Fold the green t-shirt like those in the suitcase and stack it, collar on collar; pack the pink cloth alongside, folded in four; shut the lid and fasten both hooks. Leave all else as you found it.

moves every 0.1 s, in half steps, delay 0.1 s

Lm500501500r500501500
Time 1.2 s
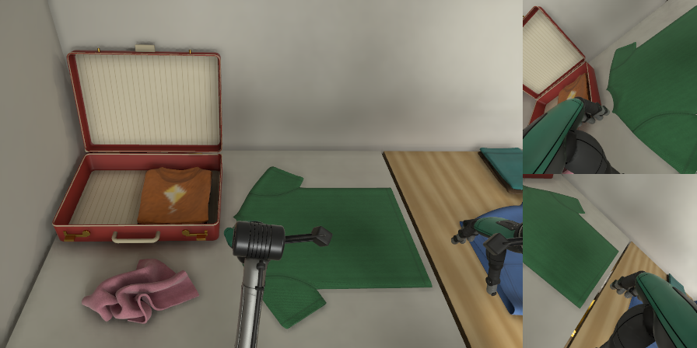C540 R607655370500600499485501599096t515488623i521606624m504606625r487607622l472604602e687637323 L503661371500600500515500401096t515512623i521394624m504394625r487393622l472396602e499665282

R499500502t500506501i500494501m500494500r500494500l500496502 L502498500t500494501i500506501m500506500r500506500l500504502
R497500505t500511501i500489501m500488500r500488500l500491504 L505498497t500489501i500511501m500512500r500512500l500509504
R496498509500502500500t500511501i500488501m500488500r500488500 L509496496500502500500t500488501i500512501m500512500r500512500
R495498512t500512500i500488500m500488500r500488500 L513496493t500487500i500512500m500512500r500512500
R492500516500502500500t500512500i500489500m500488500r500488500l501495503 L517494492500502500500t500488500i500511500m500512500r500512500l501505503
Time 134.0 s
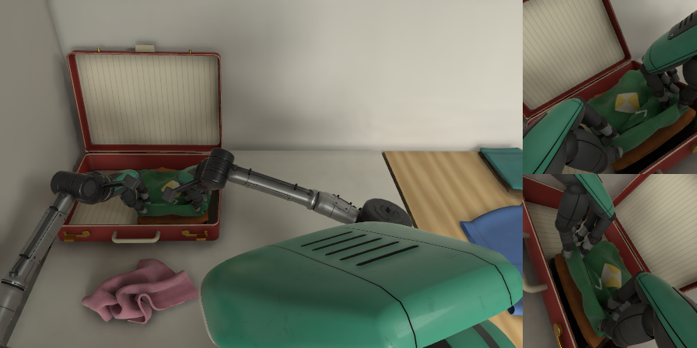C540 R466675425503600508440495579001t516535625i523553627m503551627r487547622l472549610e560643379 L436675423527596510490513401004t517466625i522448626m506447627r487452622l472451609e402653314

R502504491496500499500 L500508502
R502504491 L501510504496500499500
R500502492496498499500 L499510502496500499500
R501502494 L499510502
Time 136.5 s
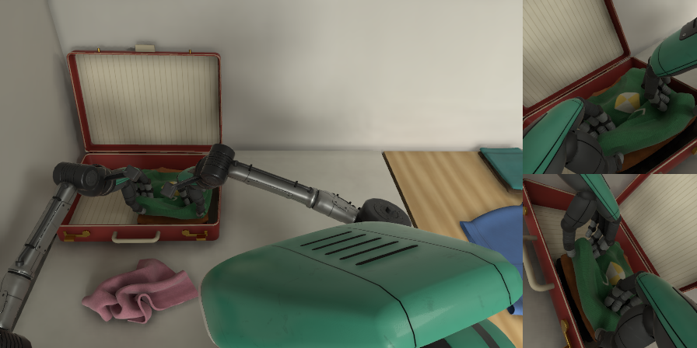C540 R466675422503600502439500579033t515523625i521571625m504571625r487571621l472573609e560643379 L436675424527596503490506401028t515471623i521428625m504428625r487430622l472428609e404653319

Lt500497500i500503500r500503500l500503500
R500500500 Lt499503501i500501500r500503500l500503500
Lt499505502i500499501l500503500
Li500499500r500502500l500502500
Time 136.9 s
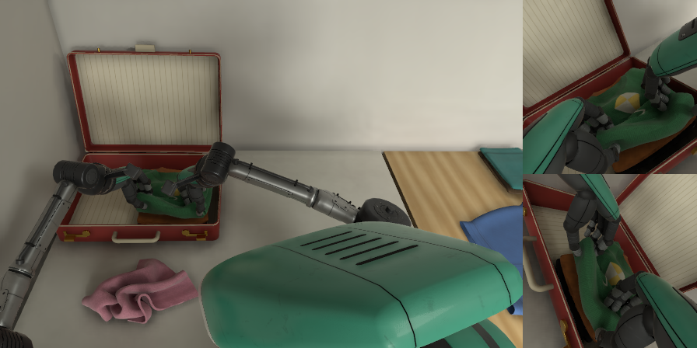C540 R466674423503600501439501579033t515523625i521571626m504571625r487571621l472573609e560642379 L436675424527596502490505401016t516463622i521432625m504431624r488433622l472431609e404652319

Lt500503501m500500501
R500496500 L500496500t500502501l500501500
R500490502 L500490502i500499500r500501500
R502480501 L500482502t500502500
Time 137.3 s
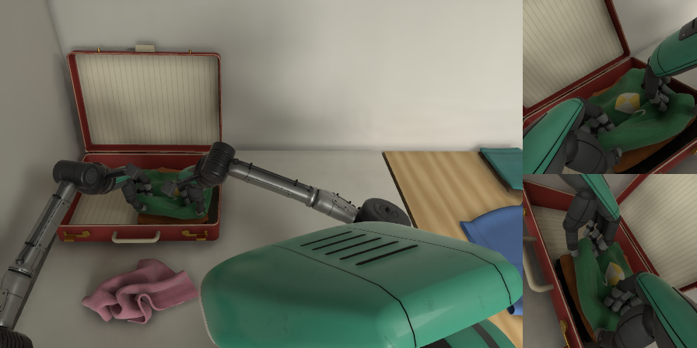C540 R466674423503600501439501579033t515523625i521571626m504571625r487571621l472573609e560642379 L436674424527596502490505401021t515467624i521431625m504431625r488435622l472433609e404652319

R504472501 L499474504t500501500m500501500l500501500
R506468501 L499472504
R507468502 L499470504
R511468502e509480502 L499470506
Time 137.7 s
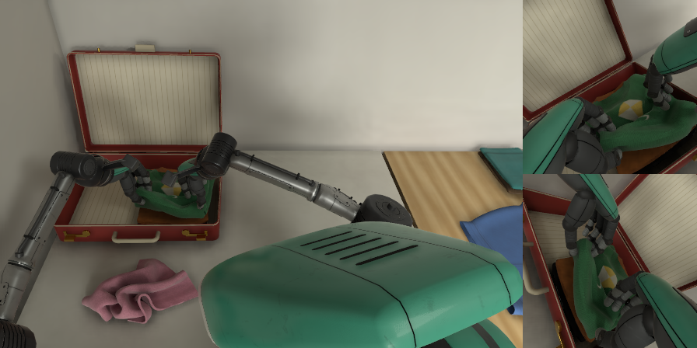C540 R467668423503600501439501579033t515523625i521571626m504571625r487571621l472573609e559640379 L436669425527596502490505401023t515469624i521430625m504432625r488436622l472434609e405651321

R516470498502498500500 L499472506e503482512
R524472496 L499474506
R532474494502496501500 L500474508498500499500t500507500m500498500r500494500l500494500
R539474493504494501500 L500478508496500499500t500508500l500493500
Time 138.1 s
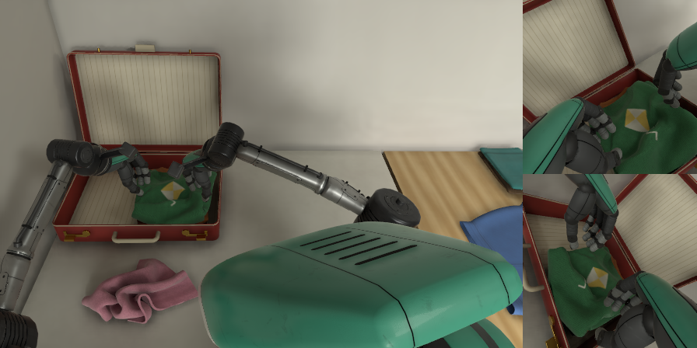C540 R471662423502600502438500579033t515523625i521571626m504571625r487571621l472573609e562637379 L435663427527596502490505401023t515469624i521430625m504432625r488436622l472434609e406647323

R547476489504494501500 L500478508m500498500
R551478488505494503500 L500480508496500501500r500498500
R552482487505494503500 L498480509496500501500
R547486489504494501500 L500484508496500501500
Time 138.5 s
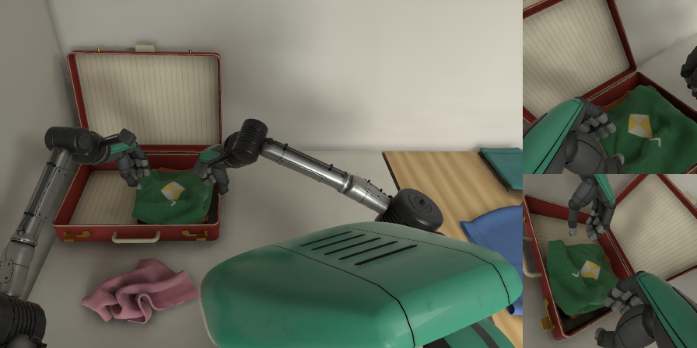C540 R481657421500600506435495576033t515523625i521571626m504571625r487571621l472573609e573637380 L435659429527596499490502400031t515476624i521430625m504430625r488430622l472427609e408645327

R535490492504494499500 L499490506
R521494493502496500500 L499494504
hold
hold
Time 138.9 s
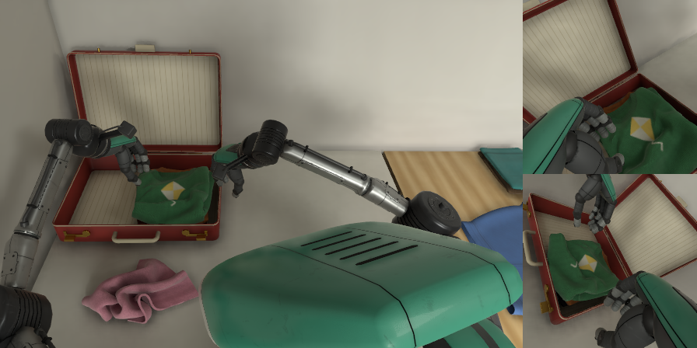C540 R487655420499600509433493573033t515523625i521571626m504571625r487571621l472573609e581638380 L435657430527596498490500400031t515477624i521430625m504430625r488429622l472427609e410643330

hold
hold
L501502506502500501500t500497500i500502500m500503500r500504500l500504500
L506504515507500504500t500496500i500504500m500505500r500505500l500505500
L510510524512498507500m500505500r500505500l500505500
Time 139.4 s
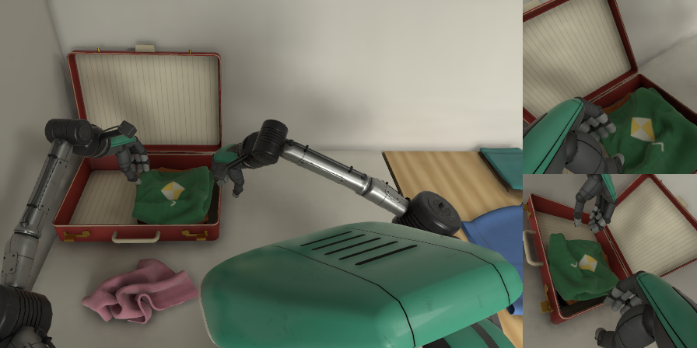C540 R487655420500600509432493573033t515523625i521571626m504571625r487571621l472573609e581638380 L435657431527596498490501400031t515476624i521430625m504430625r488430622l472428609e410643330

L511514530516498508500t500497500i500504500m500505500r500505500l500505500
L512520532519498510500t500497500i500504500m500504500r500504500l500505500
L512522532517498510500i500504500m500503500
L511524530514498509500t500497500i500503500
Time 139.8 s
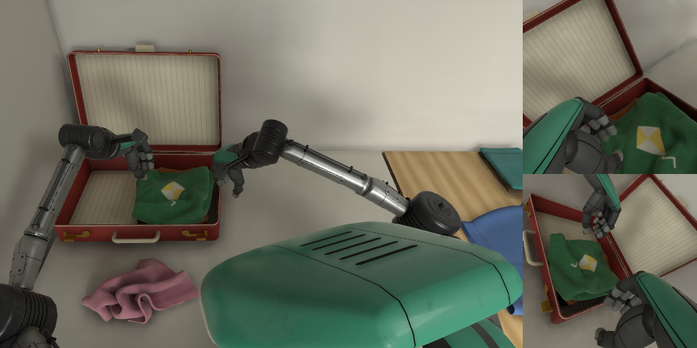C540 R487655420500600509432493573033t515523625i521571626m504571625r487571621l472573609e581638380 L437660437521597509491511401021t515472624i521435625m504437625r488437622l472435609e411645331

L511526528512500507500t500499500i501500500
L510528524510500506500t500495499i500502499m500502499
L509528520507498504500t500499500i500501500m500501500
L508532517t500497500m500501500
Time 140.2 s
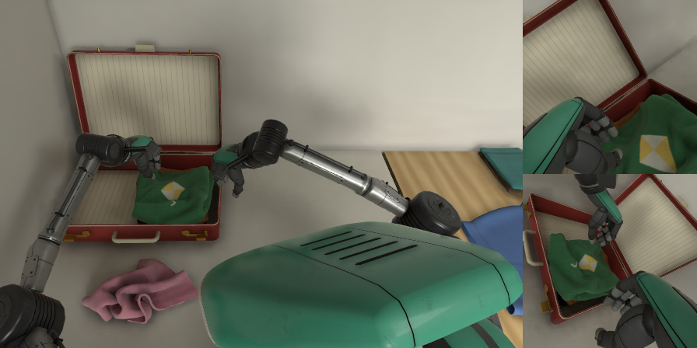C540 R487655420500600509432493573033t515523625i521571626m504571625r487571621l472573609e581638380 L439666444515597517490519402016t515469624i521438625m504439625r488438622l472436609e413648332

L508534515t501491498i500504499m500502499
L507536511t500500501i500500501m500499500
L506536509i500499501
L505528505i500498501
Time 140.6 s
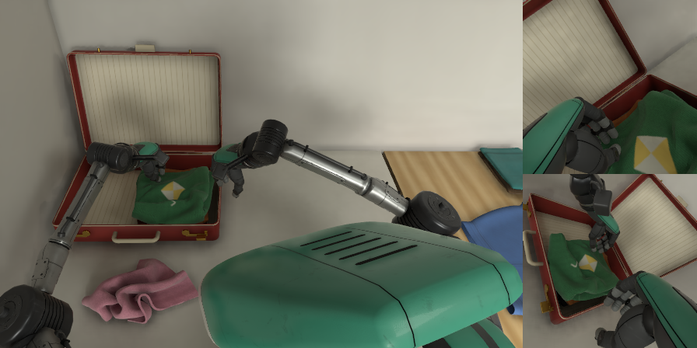C540 R487655420500600509432493573033t515523625i521571626m504571625r487571621l472573609e581638380 L440673447514597519491520403007t516463623i521441625m504440624r488438622l472436609e415651334

L503520503e500502498
hold
L500502500
hold
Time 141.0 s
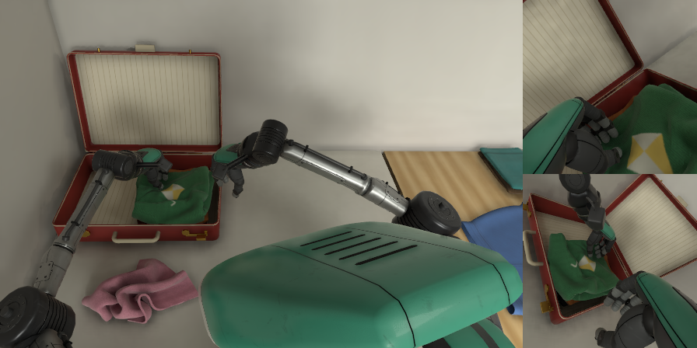C540 R487655420500600509432493573033t515523625i521571626m504571625r487571621l472573609e581638380 L441678448514597519491521403014t515467625i521439626m504439625r488438622l472436609e415652334

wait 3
L500502498t500501499
L500504500
L500506500
L500508500
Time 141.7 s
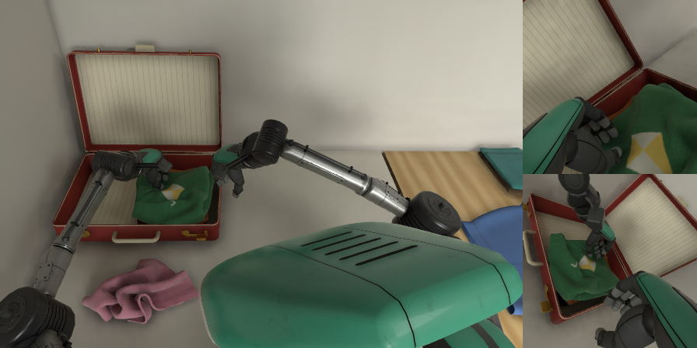C540 R487655420500600509432493573033t515523625i521571626m504571625r487571621l472573609e581638380 L441678448514597519491521403013t515467624i521439626m504439625r488438622l472436609e415652334

L500506500t500502500i500501499r500502500l500501500
Lt500498500i500503499m500501500r500506500l500506500
Lt501493498i500505498m500502499
Lt501489497i500507498m500503499
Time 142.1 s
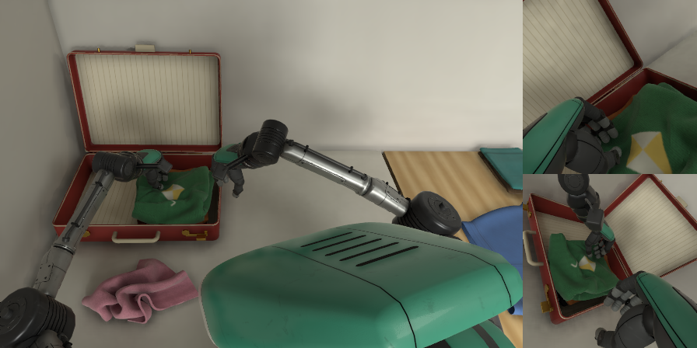C540 R487655419500600509432493573033t515523625i521571626m504571625r487571621l472573609e581638380 L441678448514597519491521403012t515467623i521440625m504439625r488440622l472438609e415653334

Li500505499
Lt500496499i500502500
Lt500500501r500502500l500501500
Lt500502501
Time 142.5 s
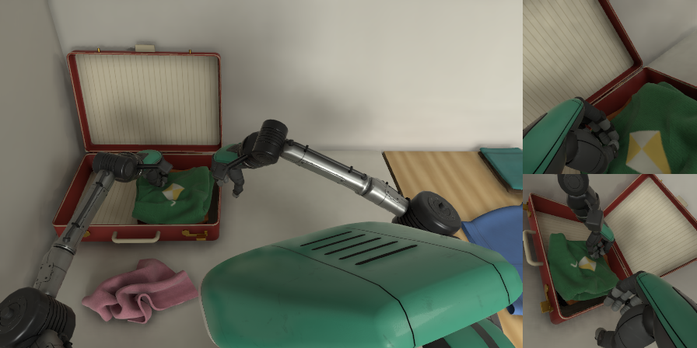C540 R487655420500600509432493573033t515523625i521571626m504571625r487571621l472573609e581638380 L441679448514597519491521403000t516458621i521445624m504441624r487444622l472443609e415653334

Lt500503502i500499501r500503500l500501500
Lt499504502m500500501l500501500
Lt499505502i500498501
L500500500i500499500r500503499l500502500
L501502504m500501500
L501502506
L502502508t500504501
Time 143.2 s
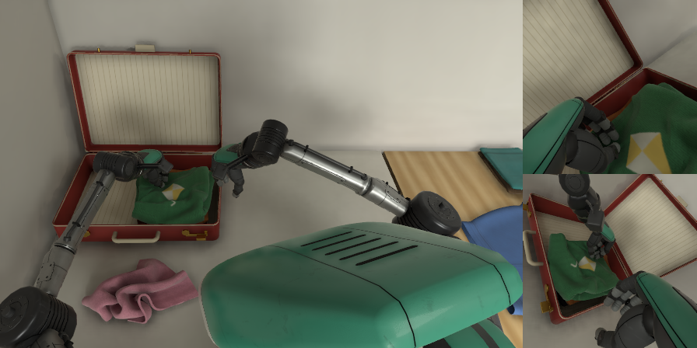C540 R487655420500600509432493573033t515523625i521571626m504571625r487571621l472573609e581638380 L441679448514597519491521403004t515462623i521444625m504442625r487447622l472445609e415653334

L501502512i500500501
L501502514
L503502514
L503502512
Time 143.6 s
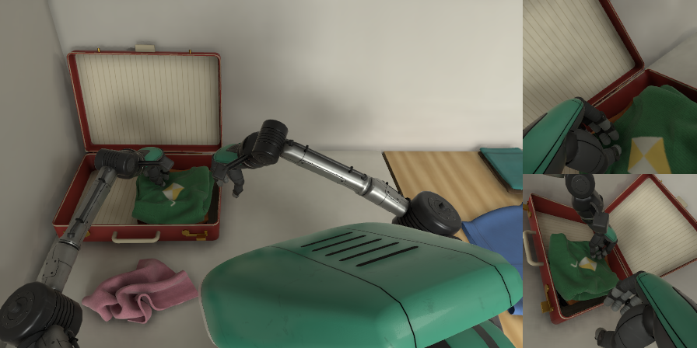C540 R487655419500600509432493573033t515523625i521571626m504571625r487571621l472573609e581638380 L442679451514597519491520403007t516465624i521443626m504442625r487448621l472445609e417652336

L503502512
L503502514l500501500
L501500512
L502500510
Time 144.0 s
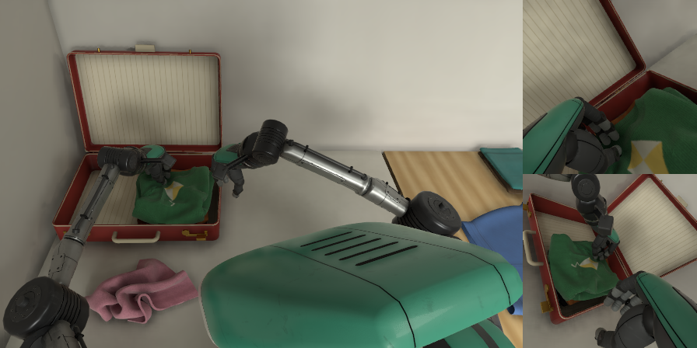C540 R487655420500600509432493573033t515523625i521571626m504571625r487571621l472573609e581638380 L442679453514597519491520403007t516465624i521444626m504442625r487448621l472446609e419652338

L502500510
L502500508
hold
hold
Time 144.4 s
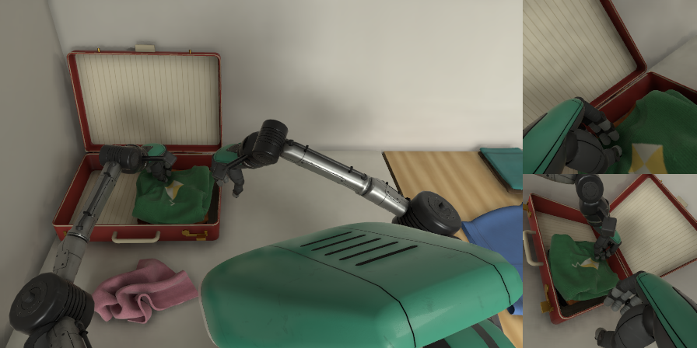C540 R487655420500600509432493573033t515523625i521571626m504571625r487571621l472573609e581638380 L442679455514597519491520403008t516466624i521444626m504442625r487448621l472446609e421651340

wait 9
L500500500
L500490500t499501500i500499500m500499500r500498500l500498500
L500480500t499505500i500494500m500494500r500491501l499493501
L499466496t499509500i500489500m500490500r500489500l500486500
L496458491t500509500i500489500m500490500r500486500l500488500
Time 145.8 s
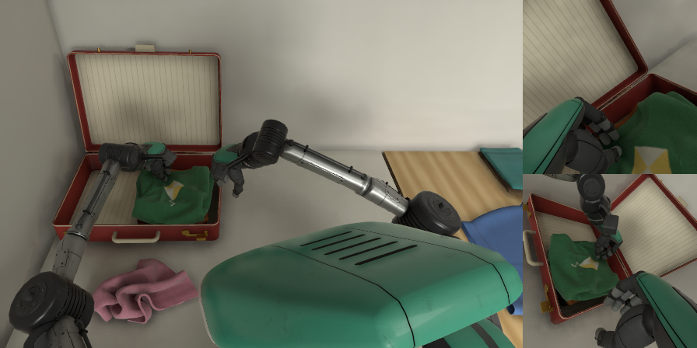C540 R487655420500600509432493573033t515523625i521571626m504571625r487571621l472573609e581638380 L442677455514597519491520403010t515467624i521442625m504441625r487445621l472444609e421650340

L492454483498502500500i500492500
L490456474496506501500r500493500l501494500
L487458464493508504500r500497500
L483462455489510505500
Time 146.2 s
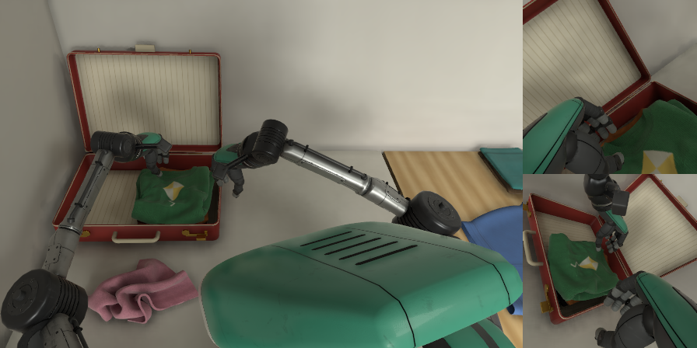C540 R487655420500600509432493573033t515523625i521571626m504571625r487571621l472573609e581638380 L441668451514597518489519402029t515475624i521431625m504431625r487431622l472432609e419647339

L482464449487512505500
L481468447487514505500
L478472452489514507500e479480480
L477474454491514506500
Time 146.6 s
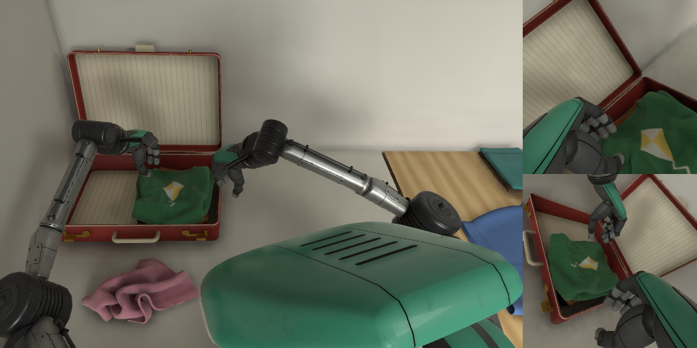C540 R487655420500600509432493573033t515523625i521571626m504571625r487571621l472573609e581638380 L437661441511599509480511402030t515476624i521431625m504431625r487430622l473429609e415644335

L474476453494514508500
L474478453494516510500
L475480455494514510500
L476484461496514509500
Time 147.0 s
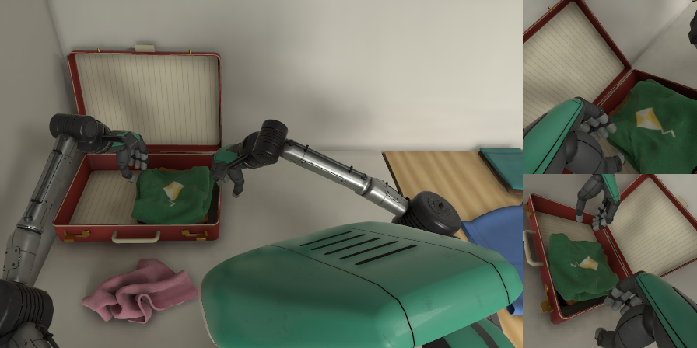C540 R487655420500600509432493573033t515523625i521571626m504571625r487571621l472573609e581639380 L431656431506600503470504405030t515476624i521431625m504431625r487430622l473429609e410641330

L480490470498512507500
L485494479497508505500
L493498489
L499498496
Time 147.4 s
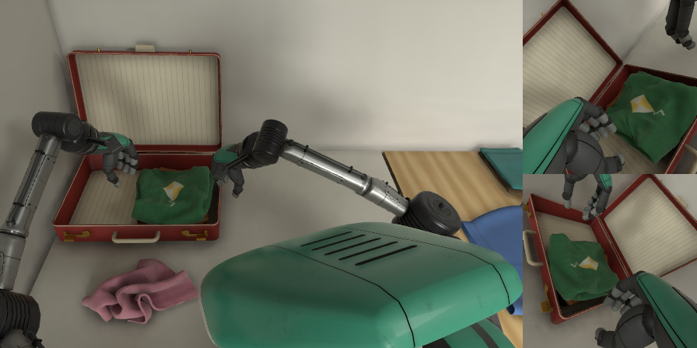C540 R487655420500600509432493573033t515523625i521571626m504571625r487571621l472573609e581639380 L427653424500600500462500407030t515476624i521431625m504431625r487430622l473429609e407640327

hold
hold
L503500505502496500500t500498500i500503500m500502500r500503500l500502500
L507500513503492497500t500495500i500505500m500504500r500505500l500505500
L513504521507486494500i500505500r500505500
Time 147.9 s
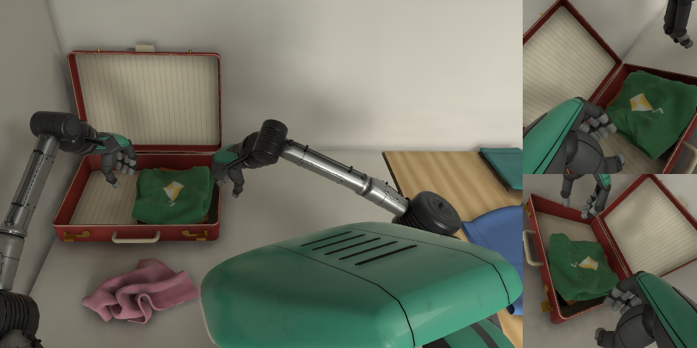C540 R487655420500600509432493573033t515523625i521571626m504571625r487571621l472573609e581638380 L427653424500600500463501407030t515476624i521431626m504431625r487431622l473429609e407640327

L517506529508482492500t500496500i500506500m500504500r500505500l500505500
L521508534510478489500t500497500i500506500m500504500r500505500l500505500
L522512540510476489500t500497501i500506500m500504501r500505500l500505500
L524516541510478491500t500497500i500506499m500504500r500505500l500506500
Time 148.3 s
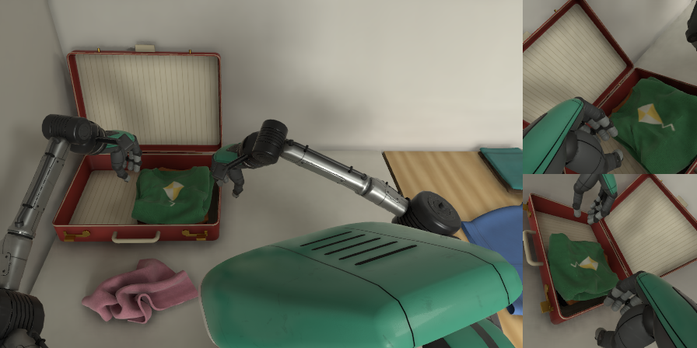C540 R487655420500600509432493573033t515523625i521571626m504571625r487571621l472573609e581638380 L430654430506600506475507403018t515471624i521438626m504436625r487437622l473435609e408642328

L526516541509480494500t500496500i500504500m500505500r500504500
L526518541509482494500t500495500i500502500m500505500r500503500
L526520539507486494500t500495500
L526520539505490495500t500497499i500502499m500501499
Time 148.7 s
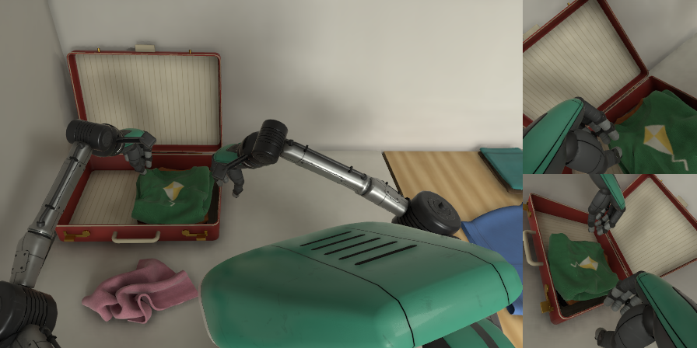C540 R487655420500600509432493573033t515523625i521571626m504571625r487571621l472573609e581638380 L436658439510599514490515402008t515466624i521444626m504442625r487442622l473441609e411644332

L526520539503494497500t500492498i500504499m500502499e525498525
L528524541t500499500i500499500m500501500
L531524542m500500501
L533530543
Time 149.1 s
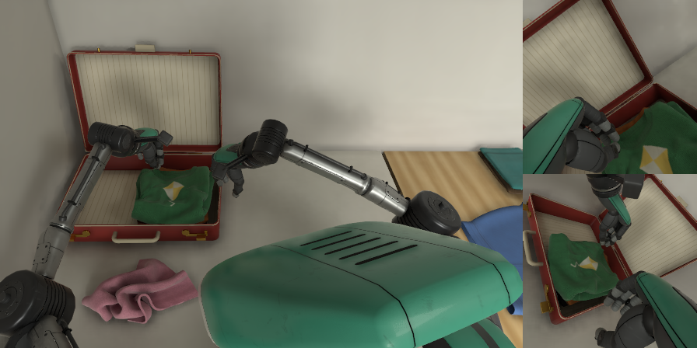C540 R487655420500600509432493573033t515523625i521571626m504571625r487571621l472573609e581638380 L442663448512598516495517402000t515460623i521446625m504444625r487443622l473441609e417645337

L530530540
L522534530
L513538520
L506538509
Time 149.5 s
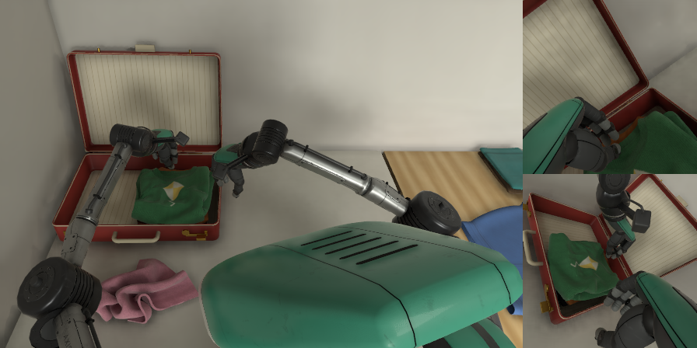C540 R487655420500600509432493573033t515523625i521571626m504571625r487571621l472573609e581638380 L448670456512598516495517402004t515462624i521443625m504444626r487443622l473441609e425646344

L503538503
L500530500
L500522500500498500500
L500510500
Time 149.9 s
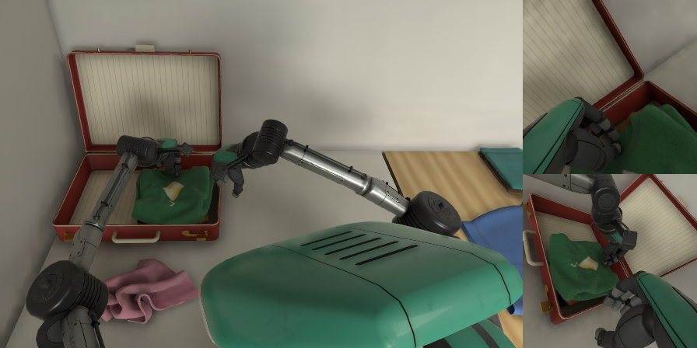C540 R487655420500600509432493573033t515523625i521571626m504571625r487571621l472573609e581638380 L449678458511598516495517402004t515462624i521443625m504444626r487443622l473441609e426649344

hold
hold
L500502500
L500504500
L501504498t499501500
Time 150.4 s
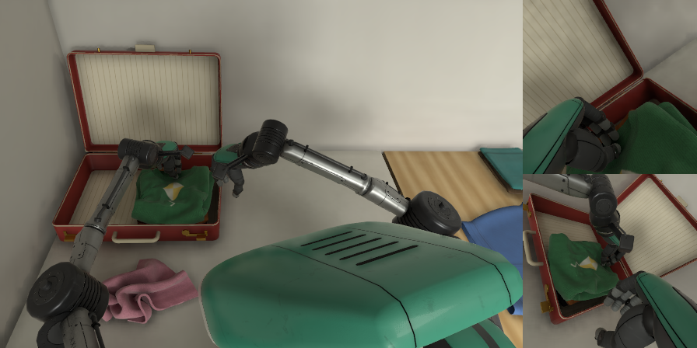C540 R487655420500600509432493573033t515523625i521571626m504571625r487571621l472573609e581638380 L449679458511598517496517402004t515462624i521443625m504444626r487443622l473441609e426650344

L500506498
L500506500
Lt500502501
hold
hold
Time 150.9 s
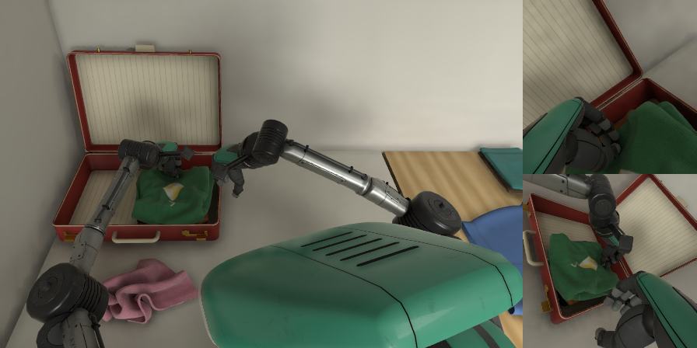C540 R487655419500600509432493573033t515523625i521571626m504571625r487571621l472573609e581638380 L449679458511598517496517402003t515462624i521443625m504444626r487443622l473441609e426650344

L500506502
L499506504t500503501
L500506508
L500506510
L503508512t500501500
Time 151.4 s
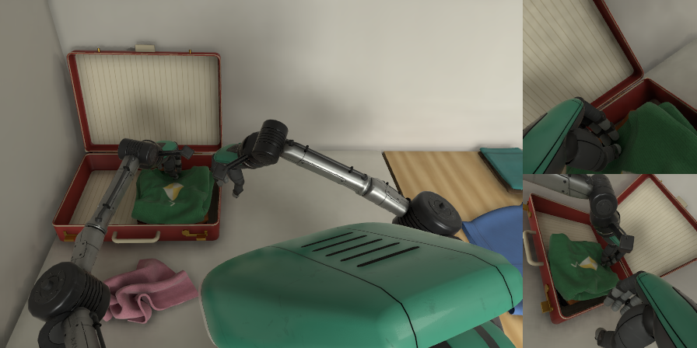C540 R487655419500600509432493573033t515523625i521571626m504571625r487571621l472573609e581638380 L449679458511598517496517402005t515464625i521443625m504444626r487443622l473441609e427649344

L501508512
L501510514t500498499
L501510514t500496499
L501510514t500495499
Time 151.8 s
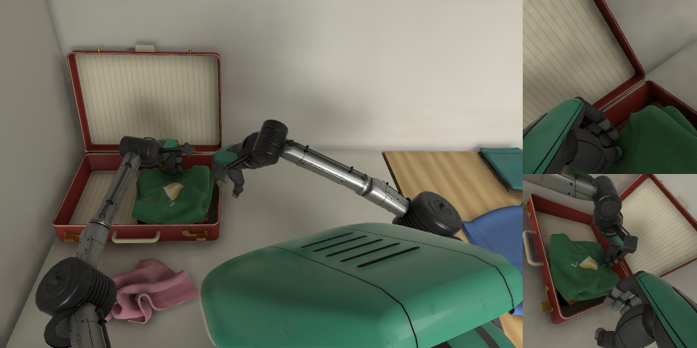C540 R487655419500600509432493573033t515523625i521571626m504571625r487571621l472573609e581638380 L449679460511598517496517402008t515467625i521443625m504444626r487443622l473441609e430648346

L501508514t501495499
L501508514t500495499
L499508515t501495499
R500500502 L500508510
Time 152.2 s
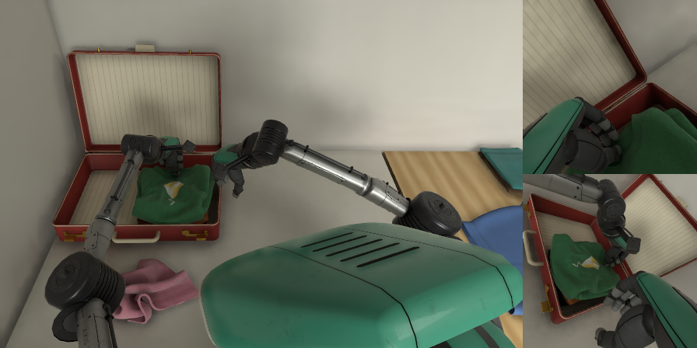C540 R487655419500600509432493573033t515523625i521571626m504571625r487571621l472573609e581638380 L449679463511598516496517402006t515464625i521443625m504444626r487443622l473441609e433647348

L502508508t500496499
hold
hold
hold
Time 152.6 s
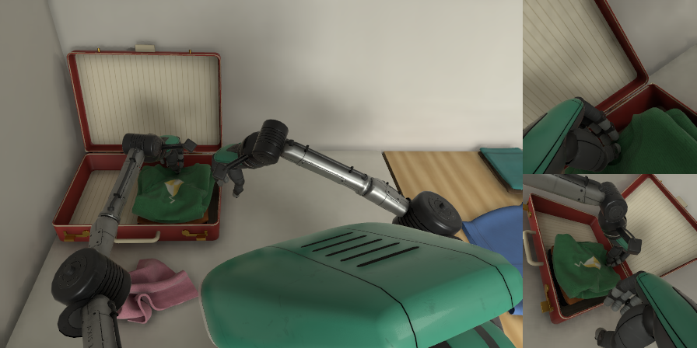C540 R487655419500600509432493573033t515523625i521571626m504571625r487571621l472573609e581638380 L449679464511598516496517402003t515462624i521443625m504444626r487443622l473441609e435647349

hold
L500496500t500499499
L500484498
L498468499
L497456495t500502501
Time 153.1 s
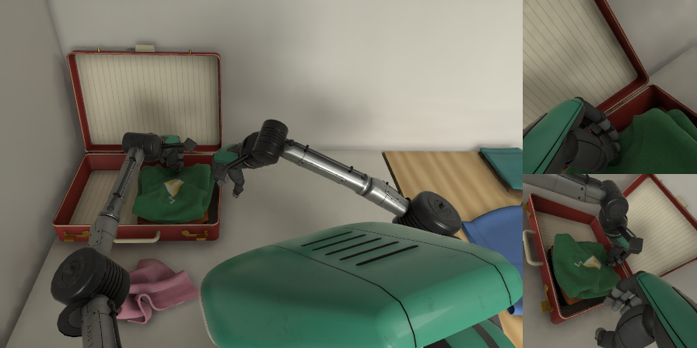C540 R487655420500600509432493573033t515523625i521571626m504571625r487571621l472573609e582638380 L449678464511598516496517402002t515460623i521443625m504444626r487443622l473441609e435646349

L491458490502500500500
L482466484504500501500t500502501
L467474481506500501500e458498479
L454478478506500501500
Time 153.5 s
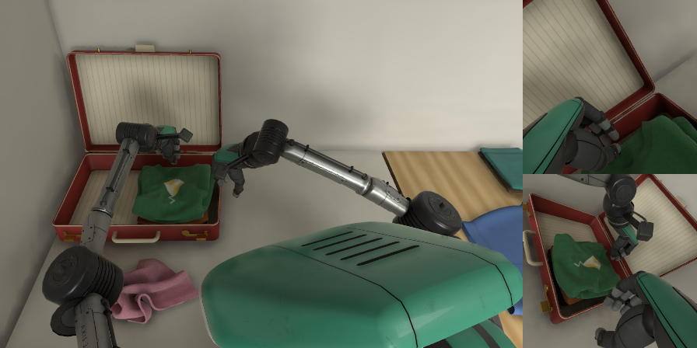C540 R487655420500600509432493573033t515523625i521571626m504571625r487571621l472573609e582638380 L447670462511598518496519402004t515462624i521443625m504444626r487443622l473441609e431644348

L443480477508500500500
L439482476510500500500
L439490478510500500500
L444496481509500502500
